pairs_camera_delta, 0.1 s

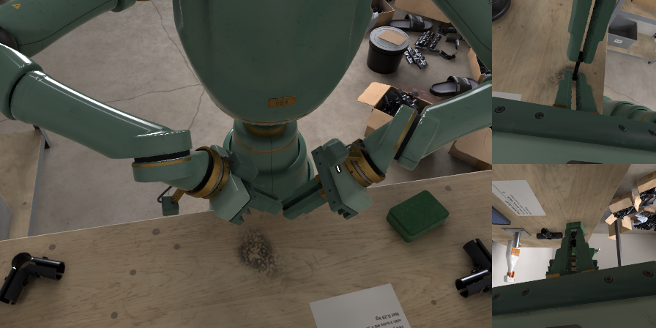R 39 60 713, 69 34 63, -34 -62 71, 9. L 72 70 735, -74 52 44, -17 -77 61, 8. Camera 759, -1 -61 -79

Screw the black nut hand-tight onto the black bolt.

R: position x=+0 y=+0 z=+0 rotation rx=+7.8 ry=+4.2 rz=+7.0 grip=+15 | L: position x=-1 y=+0 z=+0 grip=-8
